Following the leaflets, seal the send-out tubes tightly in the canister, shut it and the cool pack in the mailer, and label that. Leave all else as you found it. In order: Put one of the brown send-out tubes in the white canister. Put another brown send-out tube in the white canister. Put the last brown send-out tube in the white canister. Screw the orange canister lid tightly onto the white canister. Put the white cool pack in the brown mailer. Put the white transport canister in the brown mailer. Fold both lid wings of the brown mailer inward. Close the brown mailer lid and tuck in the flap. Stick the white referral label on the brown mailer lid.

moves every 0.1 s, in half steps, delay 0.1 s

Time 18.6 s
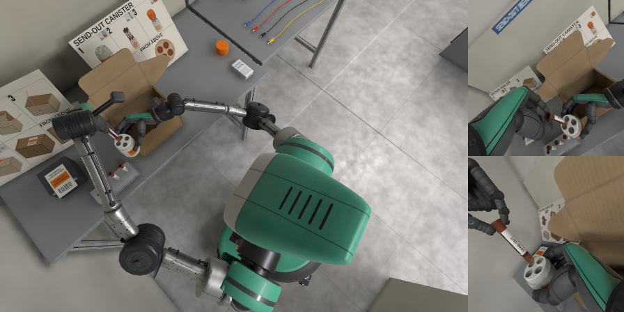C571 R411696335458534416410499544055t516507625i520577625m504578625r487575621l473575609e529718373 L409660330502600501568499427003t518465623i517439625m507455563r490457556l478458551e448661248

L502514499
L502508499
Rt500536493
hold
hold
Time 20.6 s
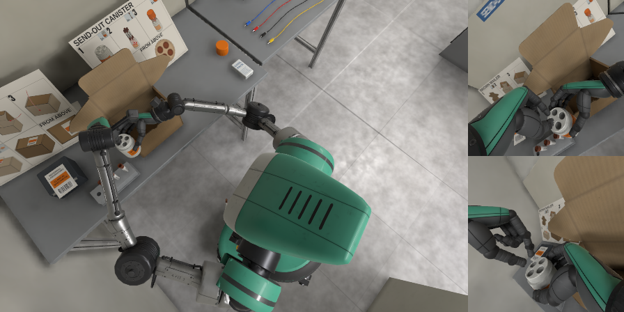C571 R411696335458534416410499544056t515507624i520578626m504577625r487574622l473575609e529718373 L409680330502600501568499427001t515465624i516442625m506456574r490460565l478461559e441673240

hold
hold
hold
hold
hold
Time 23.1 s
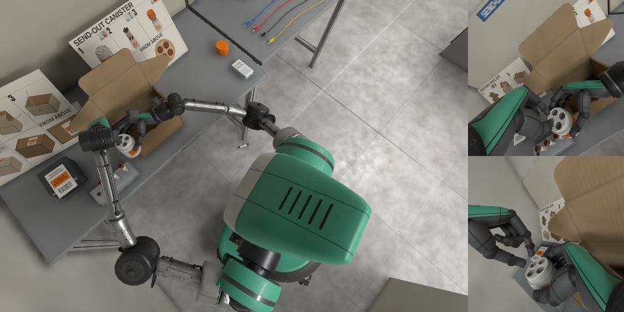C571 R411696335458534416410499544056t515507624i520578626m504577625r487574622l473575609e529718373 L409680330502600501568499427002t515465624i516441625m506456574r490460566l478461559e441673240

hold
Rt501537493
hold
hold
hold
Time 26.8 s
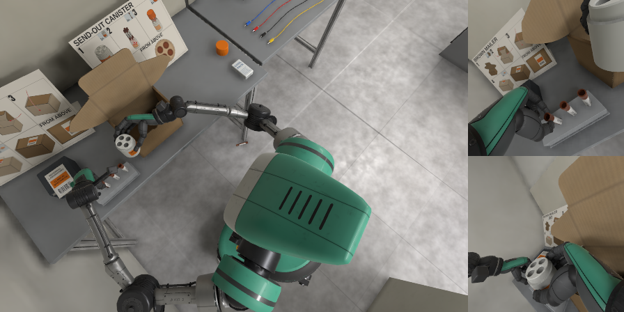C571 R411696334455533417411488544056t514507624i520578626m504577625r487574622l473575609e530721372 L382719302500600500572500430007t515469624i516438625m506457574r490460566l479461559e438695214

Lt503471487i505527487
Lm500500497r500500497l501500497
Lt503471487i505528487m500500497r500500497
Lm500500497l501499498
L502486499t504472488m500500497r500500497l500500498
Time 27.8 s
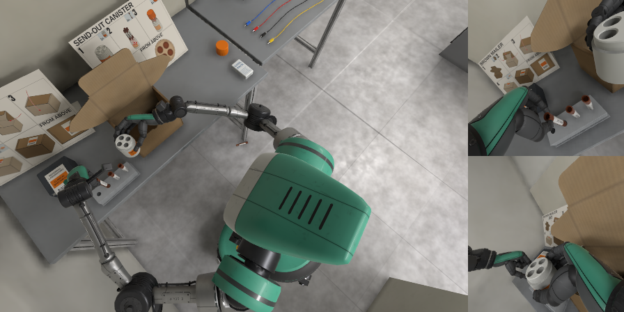C571 R411696334455533417411488544056t514507624i520578626m504577625r487574622l473575609e530721372 L382706302500600499571500430003t514466623i517440624m506456565r490459558l479460552e437688218

Rt503537493 L538384541i504526487m500499498r500499499l500499499
L552388556498500501500
L560394562500498500500
L565396563500496500500t506473488r499499499l500499499
L564398561
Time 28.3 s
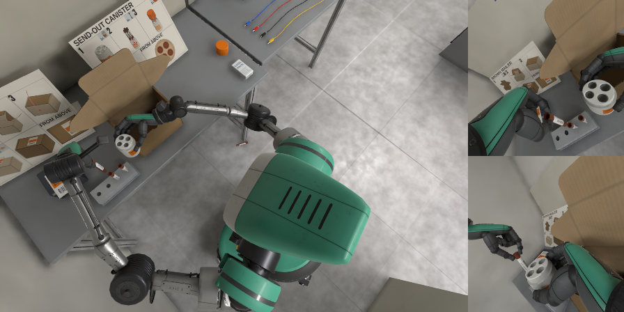C571 R411696334455533417411488544056t515507624i520578626m504577625r487574622l473575609e530721372 L393679315500600497571498430004t514466623i517440624m506455563r490458557l478459551e440672234

L563402558
L557416549502500501500t505472488i503527487r500499500e539440552
L546442539504500501500
L532476525
L516514512502502499500
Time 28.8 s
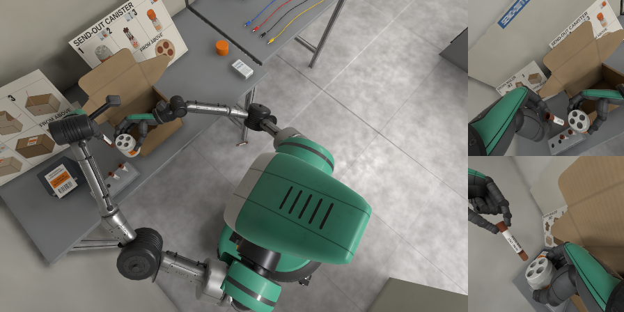C571 R412695334455533417411488544056t515507624i520578626m504577625r487574622l473575609e531721372 L407659327499600499572500431004t515466623i518440625m506455563r490457556l478458550e448660246

L505526505502502499500
L500520500
hold
hold
hold
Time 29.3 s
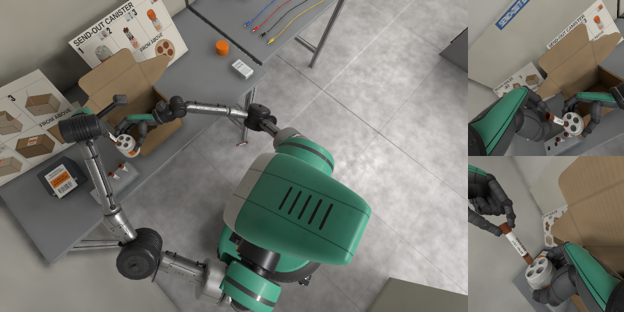C571 R411696334455533417411488544056t515507624i520578626m504577625r487574622l473575609e531721372 L408662328500600500572500430004t515466623i518440625m506455563r490457556l478458550e446662245

L500502500t506473488i503526487
L501504502
L501510502
L502516501
L500514500
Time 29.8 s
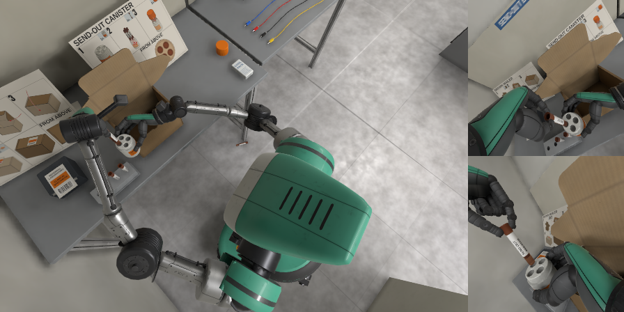C571 R411696334455533417411488544056t515507624i520578626m504577625r487574622l473575609e531721372 L408664329500600500572500430004t517467623i517440624m506455563r490457556l478458550e446664245

Lt504471488i504527487
hold
hold
hold
L501518498t503474488i504526487
L503540497
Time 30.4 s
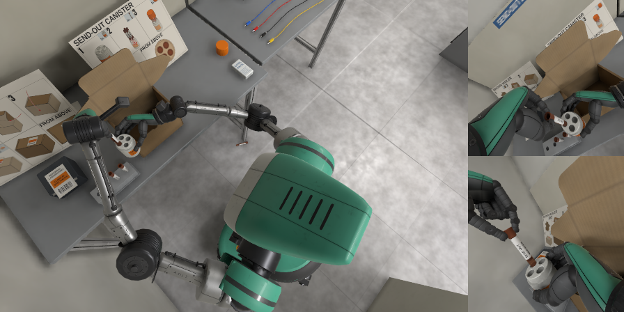C571 R411696334455533417411488544056t515507624i520578626m504577625r487574622l473575609e531721372 L408665329500600500572500430004t517466624i517440625m506455563r490457556l478458550e445665244

L501560498t503475489i504525488
L499564498t503474489
L499560498i505526488e485532475
L502548499t503473488
L502528499
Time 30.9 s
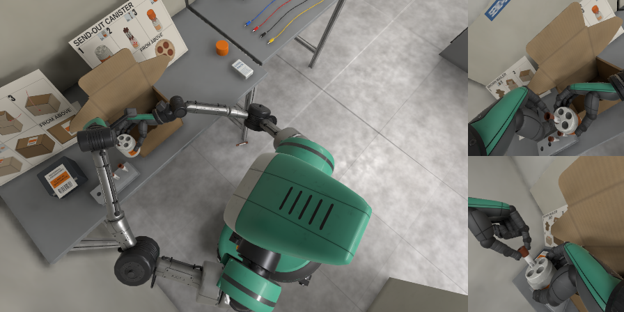C571 R411696334455533417411488544056t515507624i520578626m504577625r487574622l473575609e530721372 L408680328499600500572500430004t517466623i516440624m506455563r490457556l478458550e441674238

hold
hold
Lt502474489
Rt501537493i501479496
Lt501486495i503514495
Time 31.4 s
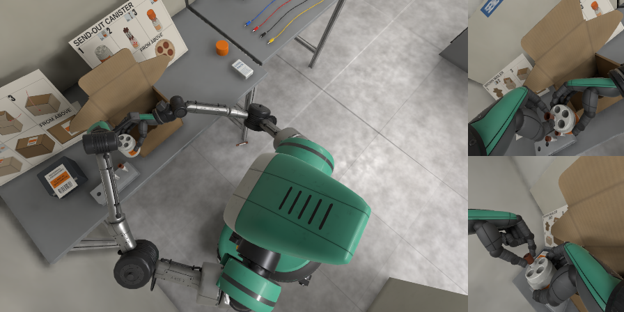C571 R411696334455533417411488544056t515507624i520578626m504577625r487574622l473575609e530721372 L408682328500600500572500430004t517466623i516440624m506455563r490457556l478458550e441675238

Lt501500500i500501500
Lt500501500i500499500
Lt500501500i499499500
Lt500501500i500498500
Lt500502500i500498500
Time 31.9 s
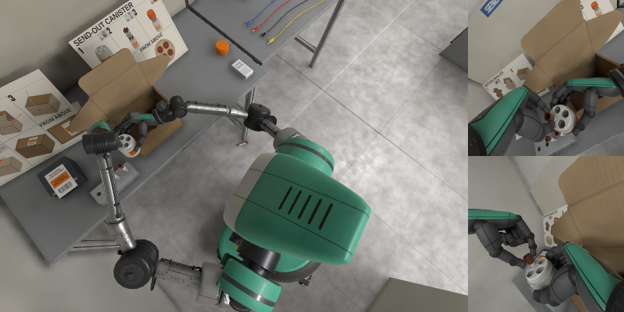C571 R411696334455533417411488544056t514507624i521578626m504577625r487574622l473575609e530721372 L408682328500600500572500430008t517469624i515438625m506455563r490457556l478458550e441675238

Lt499508500i500492500m500501504r500501502l500501503
Lr500502506
Lt498505500i499495500m500502505r500501505l501502506
Lm500500506l500501503
L502486499m500500506r500500502l501502503
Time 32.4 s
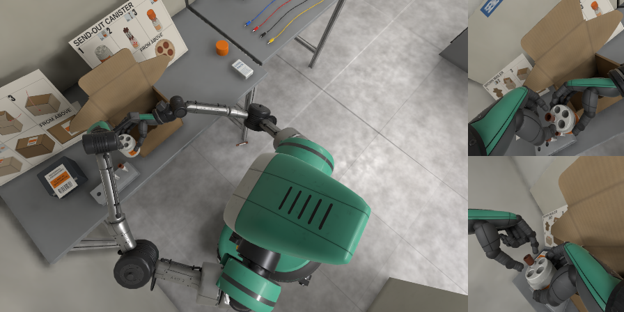C571 R411696334455533417411488544056t514507624i521578626m504577625r487574622l473575609e530721372 L408682328500600500572500430018t516476624i515430625m506457568r490459561l478460555e441675238

L500462500m500500502r500500502l501501503
L495452495499500498500m500500502r500500502
L487466489499500496500m500500502r500500502
Rt503537492m500491497r501494499 L473504478l500500501
L461542469r500501501
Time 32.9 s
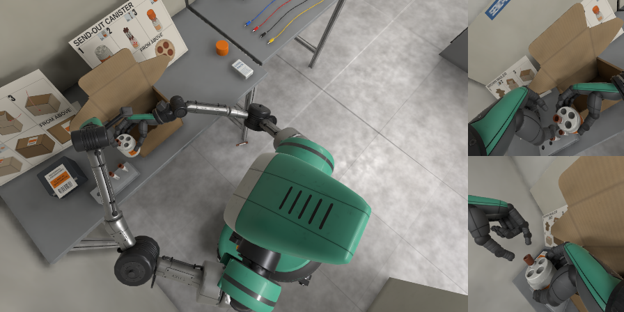C571 R412696334455533417411488544056t514507624i521578626m504577625r487574622l473575609e530721372 L406676326502600499571498430018t515477624i515430625m507457573r490459565l479461559e442671240

L447576458m500499501r500501501
L441596452501500504500r500501501
L444606447e483562428
L452608445503500503500e488558425
L465596454
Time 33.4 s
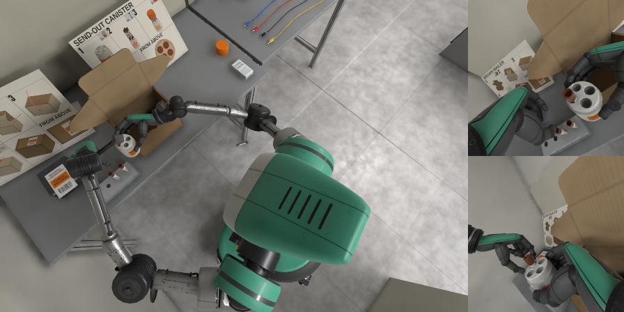C571 R411696334455533417411488544056t515507624i521578626m504577625r488574622l473575609e530721372 L394696316500600500571500430019t515477624i515430625m507456574r490460566l479461559e438682229

L480582470500500500500
L493554489
L499526498
hold
R502498499
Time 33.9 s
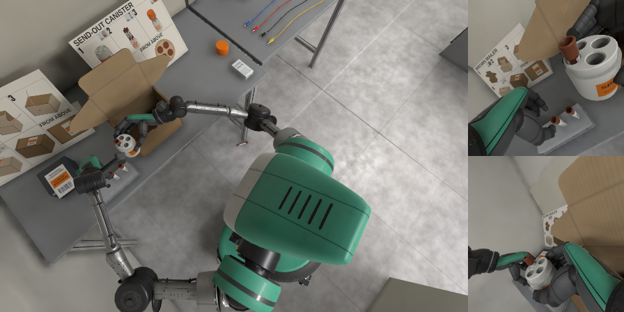C571 R411696334455533417411488544056t515507624i521578626m504577625r488574622l473575609e530721372 L390711311499600500571500430019t515477624i515430625m507456574r490460566l479461559e437691219

hold
L500502500
L502516499
L501530498
L501538496
L499536498
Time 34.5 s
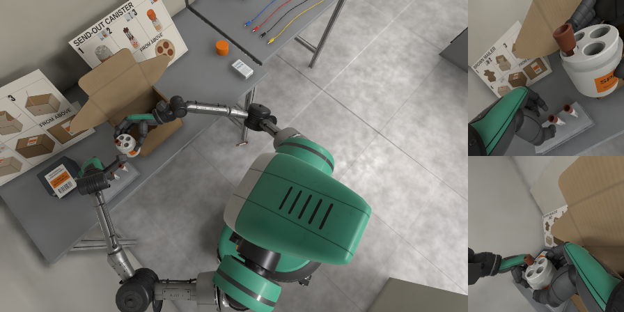C571 R411696334455533417411488544056t515507624i521578626m504577625r488574622l473575609e531721372 L390716310500600500571500430019t515477624i515430625m507456574r490460566l479461559e437693218

Rt504537493i499479495 L500522500
L502508499
hold
L502500499
hold
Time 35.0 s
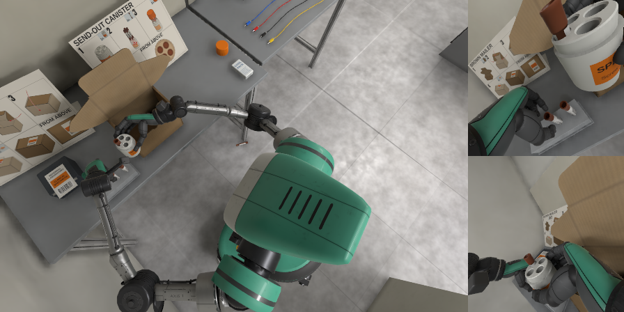C571 R411696334455533417411488544055t516507624i521578625m504577625r488573622l473575609e531721372 L390719310499600500571500430019t515477624i515430625m507456574r490460566l479461559e438695217

Lt500496500i500504500
Lt500490500i501510500
Rt501537493m500492498r500495499 Lt500490500i501511500
Lt500497499i500503499
Lt501487496i502512496m500500497r500499498l500499498
Lt502476491i504523490r500500497l501500497
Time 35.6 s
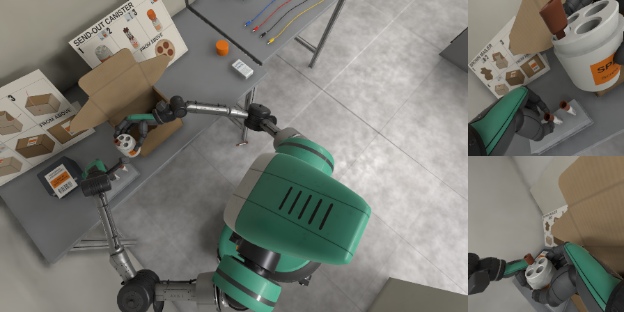C571 R411696334455533417411488544056t516507624i521577625m504577625r488573622l473575609e531721372 L390719310500600500571500430007t515469624i515438625m507456574r490460566l479461559e438695217

Lt503470487i505529486m500500497r500500497l501500497
Lt504471487m500500497r500500497l501499498
Lt504471487m500500497r500500497l501500498
Rt500537493 Li504528486m500500497r500500497l500500498
L500484500m500500497r500500497l500500498
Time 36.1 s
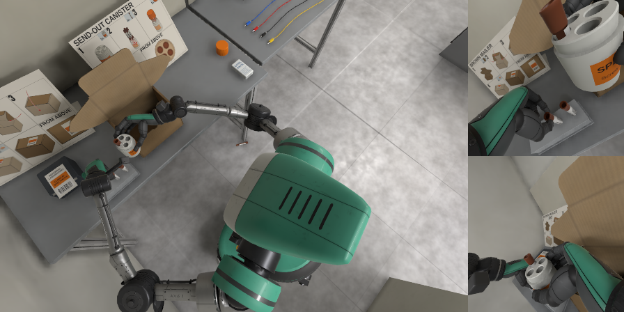C571 R411696334455533417411488544056t516507624i521577625m504577625r487573622l473575609e531721372 L390719310499600500571500430003t515466623i518440624m507456570r490460561l479460555e438695217

L500458500m500500497l500500498
L502434499t505472487m500500497r500499497l500499498
L502426499502504499500
L509418502504510499500t506472487m500500497l500499499
L518412504506518498500m500499498r499499499l500499499e500464508
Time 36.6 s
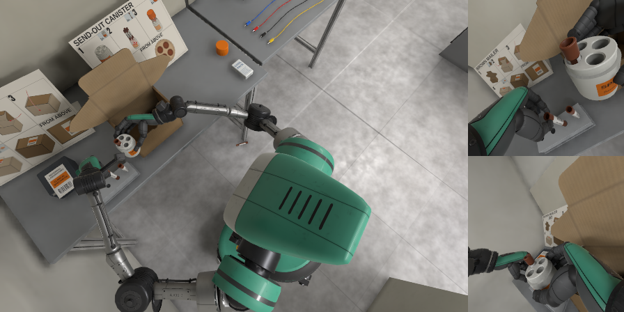C571 R411696334455533417411488544056t515507624i521577625m504577625r487573622l473575609e531721372 L390707310500600501570501429003t514466623i517440624m507456565r490459557l479460552e437689220

L532396510504526501500e502452514
L545382515499532502500
L557372520495534503500r500498499l500499500
L559370526493532504500
L557374534493530504500
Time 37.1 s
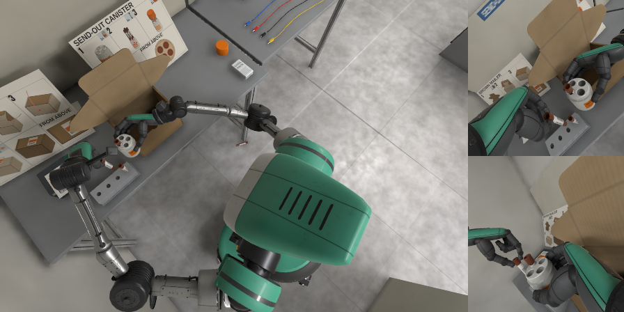C571 R411696334455533417411488544056t515507624i521577625m504577625r487573622l473575609e531721372 L400679314499600501551501414003t515466623i517440624m507455563r490457556l478458551e439675229

L556378545492528502500
L553396550496526501500
L549422551500522500500
L536464540504516499500
L521506523505512497500
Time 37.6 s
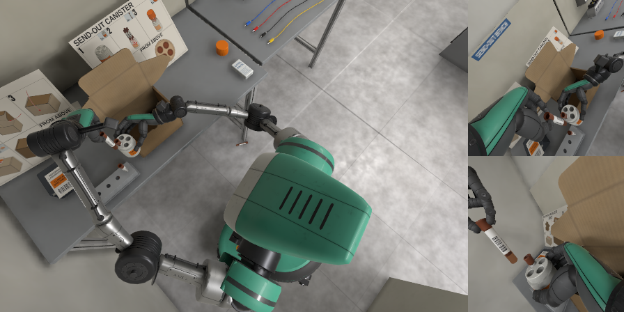C571 R411696334455533417411488544056t515507624i521577625m504577625r487573622l473575609e531721372 L411655324498600498532498405003t515466623i517440624m507455563r490457556l478458551e447660244

L506536509505506497500
L500546500e474538472
L499538498502500499500e481528474
hold
hold
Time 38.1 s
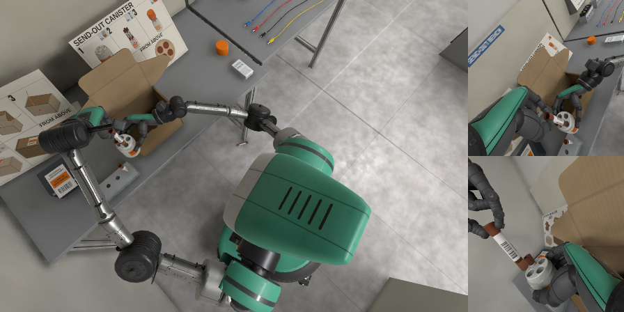C571 R411696334455533417411488544056t515507624i521577625m504577625r487573622l473575609e530721372 L414662327499600501527501404003t515466623i517440624m507455563r490457556l478458551e444665242

Lt506472487
hold
L500502500
L500508500
L499514502
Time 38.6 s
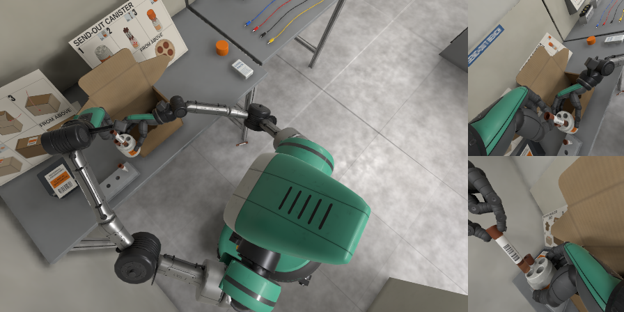C571 R411696334455533417411488544056t515507624i521577625m504577625r487573622l473575609e530721372 L414662327499600501527501404003t516466623i517440624m507455563r490457556l478458551e444665242

L499518502
L500518500
L501512498
hold
L502500499
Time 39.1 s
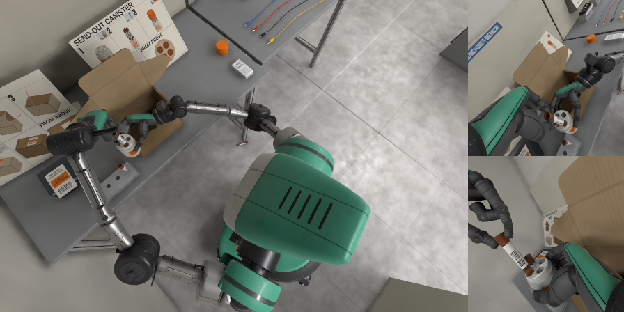C571 R411696334455533417411488544056t515507624i521577625m504577625r487573622l473575609e530721372 L414666328499600501527501404003t517466623i516440624m507455563r490457556l478458551e443668241

hold
hold
L502518499
L502540499
L500558500
L500562500
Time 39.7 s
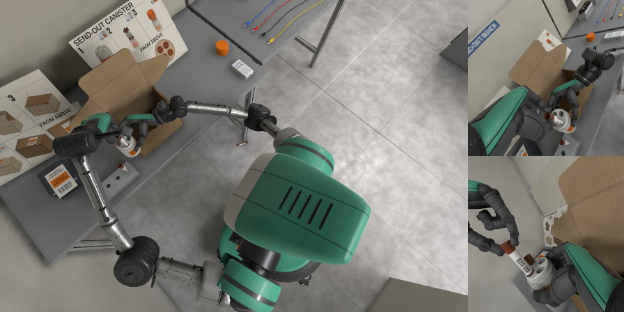C571 R411696334455533417411488544056t515507624i521577625m504577625r487573622l473575609e530721372 L414671328499600501527501404003t517466623i516440624m507455563r490457556l478458551e442671240

L500558500
L500546500
L502526499
L502510499
hold
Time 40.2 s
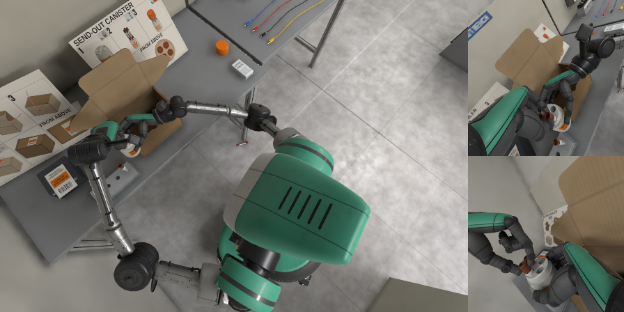C571 R411696334455533417411488544056t514507624i521577625m504577625r487574622l473575609e530721372 L414683328499600501527501404003t517466623i516440624m507455563r490457556l478458551e439679236

hold
Lt503478492i503522491
Lt501492498i501508498
Lt500501500i501500500
Lt500501500i501499500
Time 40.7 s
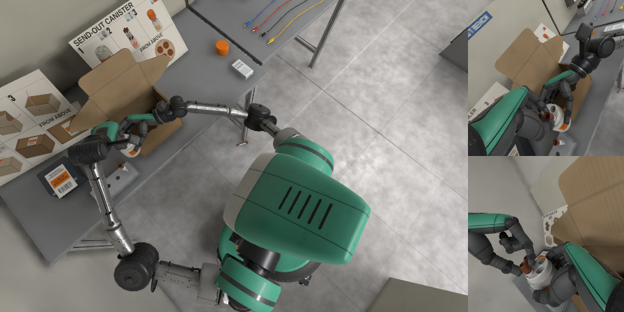C571 R411696334455533417411488544055t514507624i521577625m504577625r487574622l473575609e530721372 L414683328499600501527501404005t517467624i516439625m507455563r490457556l478458551e439679236

Lt500501500i500499500
Lt500502500i500498500
Lt500507500i500494500m500500502r500501501l500501501
Lt499508500i499492500m500501505r500501502l500500503
Li499495500m500500506r500502506l500501504
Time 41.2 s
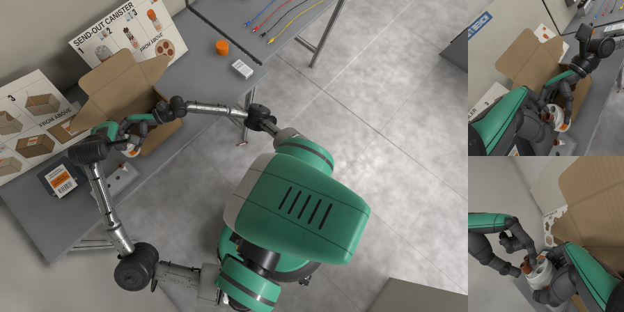C571 R411696334455533417411488544055t514507624i521577625m504577625r487574622l473575609e530721372 L414683328499600501527501404015t516474624i516432625m507455565r490458557l478458552e439679236

Lm499500506r500501504l501502506
L500496500m499500505r500503504
L500478500t500500501m500501504r500502504l500500502
L499458498m500501503l500500502
L496450493505494503500m500500502
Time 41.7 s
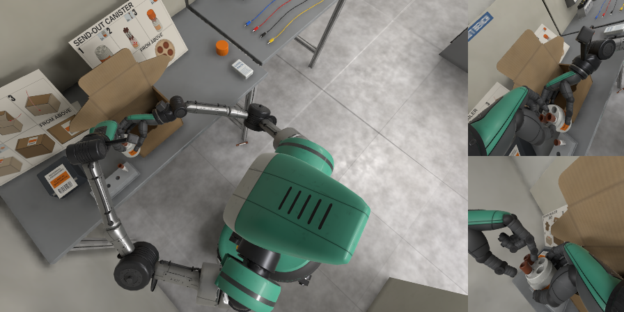C571 R411696334455533417411488544055t514507624i521577625m504577625r487574622l473575609e530721372 L414680328500600501527501404019t515477624i515430625m506456573r490461564l478460558e440678237

L486458487507490504500r500499501
L464480473509488504500r500499501l501501501e495496472
L441506458508488500500r500499501e490504461
L426542449503490497500
L427572451500492494500
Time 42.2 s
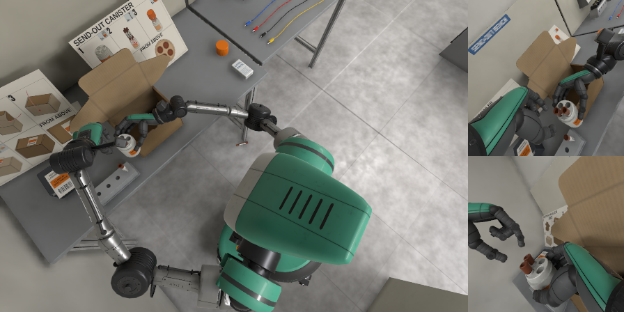C571 R412696334455533417411488544055t514507624i521577625m504577625r487574622l473575609e530721372 L404677321498600506536507407018t515476625i515430625m506456574r490460566l479461560e439677231

L444596470496498493500
L468610488494502493500
L493614506493508498500
L510606514494514502500
L512584513495514503500
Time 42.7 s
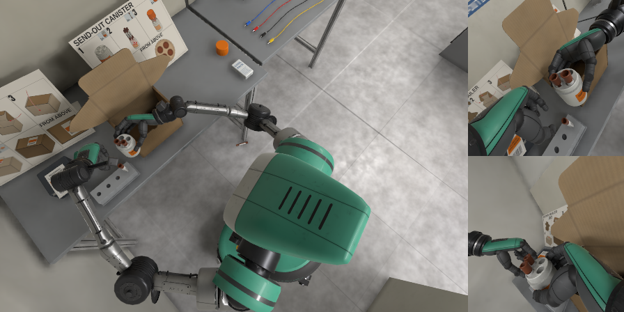C571 R411696334455533417411488544055t514507624i521577625m504577625r487574622l473575609e530721372 L396700317502600503534502406018t516476625i515430625m506456574r490460566l479461560e437687227

L508560506497512505500
L504532501
L502512499
L500500500500500500500
hold
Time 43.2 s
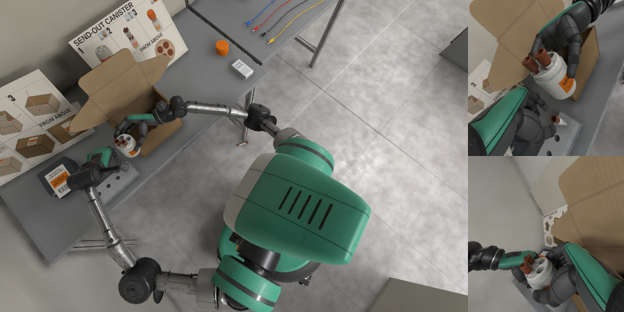C571 R411696334455533417411488544055t514507624i521577625m504577625r487574622l473575609e530721372 L397711319500600500527501404018t516476625i515430625m506456574r490460566l479461560e438694226

hold
L500514500e500500494
L500530500
L502540499
L502536499
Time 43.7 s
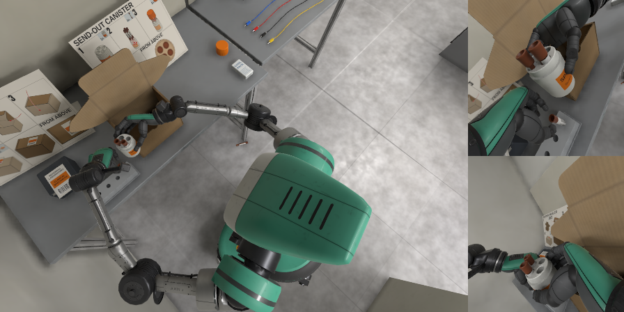C571 R411696334455533417411488544055t514507624i521577625m504577625r487574622l473575609e531721372 L397716319500600500527500404018t515476625i515430625m506456574r490460566l479461560e438696224

L502522499
L500506500
hold
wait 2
Lt500494500i500504501
Lt499489500i500509501
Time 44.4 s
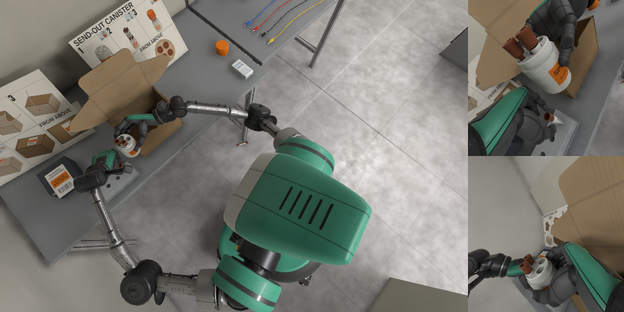C571 R411696334455533417411488544055t514507624i521577625m504577625r487574622l473575609e531721372 L397719319500600500527500404018t516476625i515430625m506456574r490460566l479461560e438697224

Lt499494500i500511500
Lt500495500i500507500
Lt501494498i501507498l500500499
Lt502483495i503514495m500500497r500500498l500500498
Lt502478491i504521491r500500497l501500497
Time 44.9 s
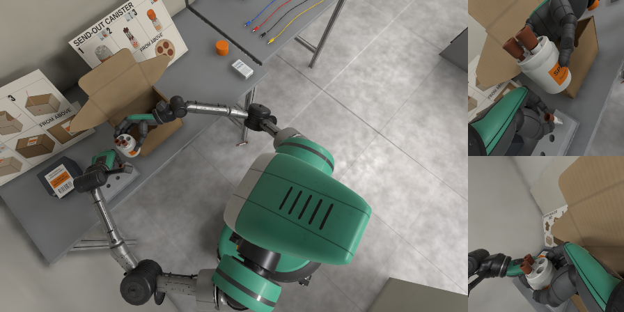C571 R411696334455533417411488544055t514507624i521577625m504577625r487574622l473575609e531721372 L397719319500600500527500404005t515468625i515439626m506456574r490460566l479461559e438697224

Lt502481493i503519493m500500497r500500497
L500486500t502481493m500500497r500500497l501499497
L500462500t502480493i503520492m500500497r500500497
L502440499m500500497r500500497l500500498
L502430499498498501500t502481494i503519493m500500497r500500497l500500498
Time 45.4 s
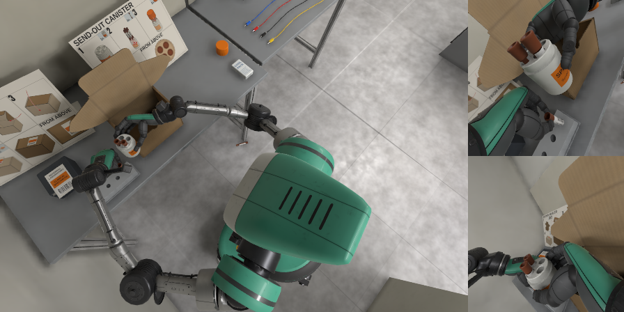C571 R411696334455533417411488544055t514507624i521577625m504577625r487574622l473575609e531721372 L397715319500600500527501404004t515467624i517440626m506456569r490460561l479460555e438694225

L502430499498490499500
L499432498496478499500t503482494i501518493m500500497r500499497l500499498
L501424496496466499500
L500404492498456501500t504484495i501516494m500500497l500499498e503440510
L501382487503450503500t503485495m500499498r499499499
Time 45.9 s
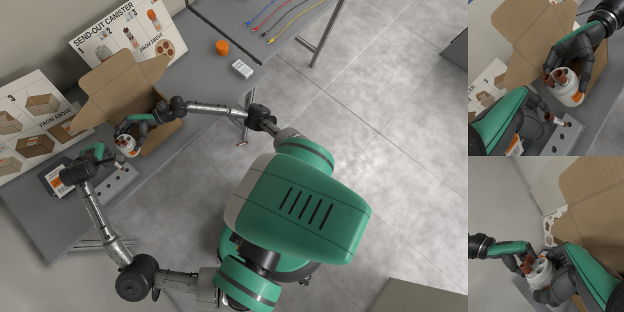C571 R411696334455533417411488544055t514507624i521577625m504577625r487574622l473575609e531721372 L397697318501600498543498410004t515467624i516440626m506456565r490459557l479460552e438684229

L503370487508448508500i502515495m500499498l500499499
L512366499513448511500t502486495r500498499
L524370518515448510500i502514495
L534382543514450505500t502486496
L545398567508450500500t502485496i503515495
